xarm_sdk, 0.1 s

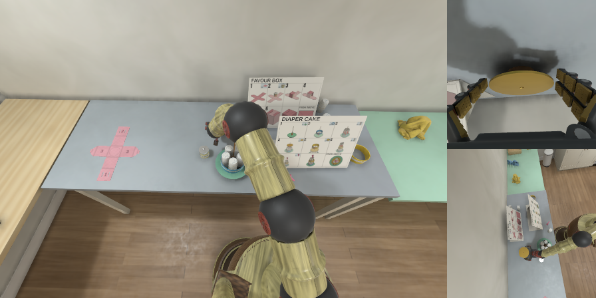R 708 462 887, 65 12 -75, -18 98 0, 132. Base. Camera 44 221 1779, 49 17 -85, 33 -94 0
arm.set_servo_cartesian([707.8, 461.9, 886.6, 179.7, 41.5, -169.9])
arm.set_gripper_position(850)
base.move(0.0, 0.0, 0.0)

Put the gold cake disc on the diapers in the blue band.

arm.set_servo_cartesian([707.8, 461.9, 886.7, 179.7, 41.5, -169.9])
arm.set_gripper_position(592)
base.move(-0.1, 0.2, 0.0)
